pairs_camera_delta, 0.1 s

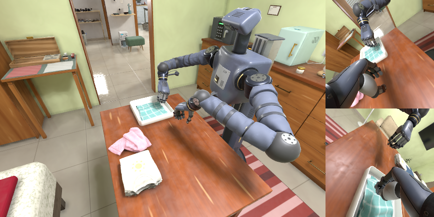R 6 -50 1067, -18 83 52, 25 55 -80, 0, tips 13 42 124, 22 49 125, 3 50 125, -13 51 121, -27 53 110. L 121 56 853, 0 80 60, 52 51 -68, 28, tips 15 -25 124, 21 -68 125, 4 -68 125, -12 -69 121, -28 -70 109. Base. Camera 679, 0 -80 -60

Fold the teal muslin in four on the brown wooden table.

R: position x=+0 y=+1 z=+0 rotation rx=+0.1 ry=+0.3 rz=-0.4 grip=+1 thumb thumb_x=+0 thumb_y=+2 thumb_z=-1 index index_x=+1 index_y=+3 index_z=+1 middle middle_x=+0 middle_y=+0 middle_z=+0 ring ring_x=+0 ring_y=+0 ring_z=+0 little little_x=+0 little_y=+0 little_z=+0 | L: grip=+1 thumb thumb_x=+0 thumb_y=+0 thumb_z=+0 index index_x=+0 index_y=+0 index_z=+0 middle middle_x=+0 middle_y=+0 middle_z=+0 little little_x=+0 little_y=+0 little_z=+0 | base forward=+0 left=+0 turn_left=+0.0
